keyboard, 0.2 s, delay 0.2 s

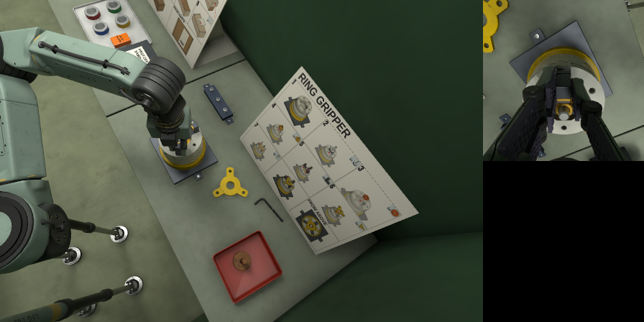R -97 615 267, 0 100 0, -100 0 -2, 15. Base. Camera 760, 10 93 35, 99 -11 0

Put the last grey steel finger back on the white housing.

> f5 x15
